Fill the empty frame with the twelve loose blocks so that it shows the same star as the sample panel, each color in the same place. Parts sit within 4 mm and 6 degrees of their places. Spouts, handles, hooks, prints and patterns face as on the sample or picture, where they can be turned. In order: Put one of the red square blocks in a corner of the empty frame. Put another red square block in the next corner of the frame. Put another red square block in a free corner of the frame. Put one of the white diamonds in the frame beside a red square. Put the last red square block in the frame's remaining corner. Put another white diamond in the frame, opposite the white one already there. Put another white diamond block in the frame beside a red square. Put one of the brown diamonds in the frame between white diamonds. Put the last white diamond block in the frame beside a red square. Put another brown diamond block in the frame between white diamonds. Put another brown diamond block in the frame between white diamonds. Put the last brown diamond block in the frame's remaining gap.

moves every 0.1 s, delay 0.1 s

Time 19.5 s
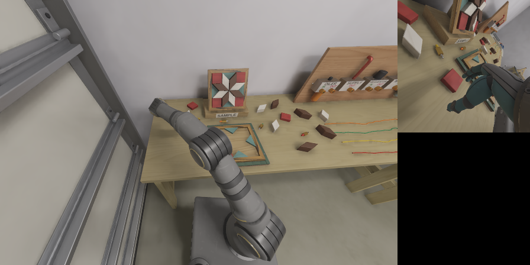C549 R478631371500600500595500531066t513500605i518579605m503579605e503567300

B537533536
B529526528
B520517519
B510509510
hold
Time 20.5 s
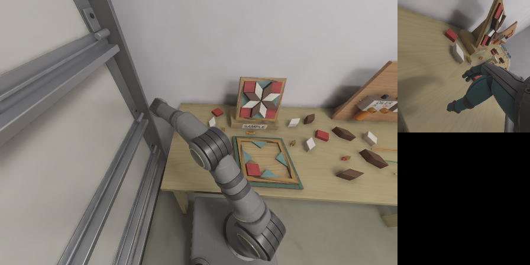C550 R484633365500600500596500529066t513500605i518579605m503579605e507570295

R527498493500503500500
R539498490500505500500
R552496487500506500500
R562496484500507500500
R568496482500507500500
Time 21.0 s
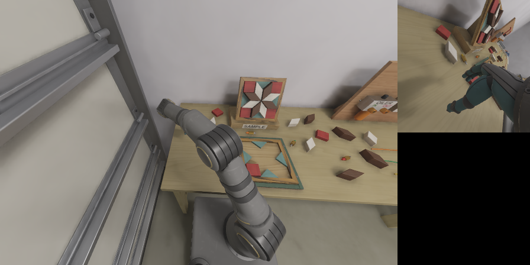C550 R495632362500600500597500525068t512499605i518579605m503580605e513563291

R569498481500508500500
R566502482500508500500
R559507484499507500500
R544513488499506500500
R529517493
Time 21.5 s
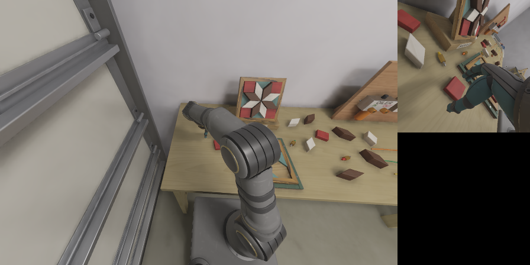C550 R519632356500600500599500516068t512499605i518579605m503580605e524553283

R515515497
R506511499
R502506500
hold
hold
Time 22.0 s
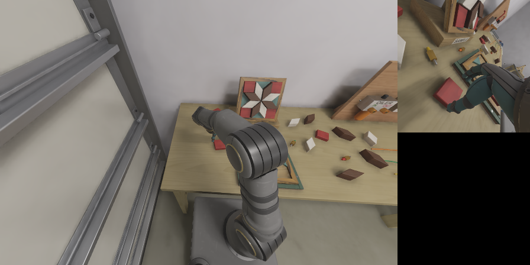C550 R529638353500600500599500512068t512499605i518579605m503580605e526553283

hold
hold
R501503500500501500500
R501506501
R501512501
R501517501500501500500
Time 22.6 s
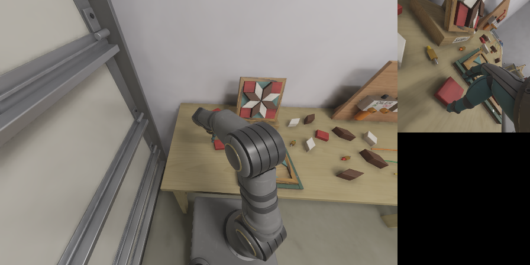C550 R529639353500600500599500511068t512499605i518579605m503580605e525553283

R501519501
R501517501t500503500i500497500m500498500
R501513500t500508500i500491500m500492500
R501508500t500512500i500487500m500488500
Rt500511500i500489500m500488500
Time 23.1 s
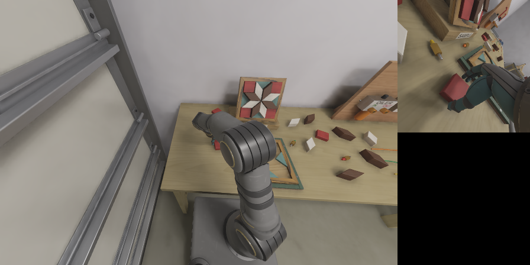C550 R529646353500600500599500510058t513504605i518573605m503575606e523555286

Rt500499500i500501500m500498500
Rt500505500i500497500
R500500500t501511500i500494500m500498499
R500495500t501516499i500490499m500496499
R501487500t501514499
R505473500500502500500t501515499i499490499m500495499
R512463499501504500500
